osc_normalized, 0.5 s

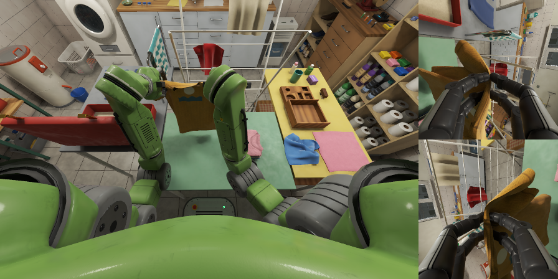R 537 -33 1235, 81 0 -59, -59 0 -81, 0, tips 19 -8 145, 18 7 144, -18 8 144, -18 -7 144. L 537 187 1236, 81 0 -59, 59 -1 81, 0, tips 19 9 145, 18 -6 143, -18 -7 144, -18 7 144. Base. Head 0 62. Camera 97 1 1600, 47 0 -88, 0 -100 0

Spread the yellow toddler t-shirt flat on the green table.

[-0.004, -0.010, -0.006, 0.000, 0.000, 0.000, 1.00, 0.000, 0.000, 0.000, 0.000, 0.000, 0.000, 0.000, 0.000, 0.000, 0.000, 0.000, 0.000, 0.001, -0.008, -0.005, 0.000, 0.000, 0.000, 1.00, 0.000, 0.000, 0.000, 0.000, 0.000, 0.000, 0.000, 0.000, 0.000, 0.000, 0.000, 0.000, 0.000, 0.000, 0.000, 0.000, 0.000]
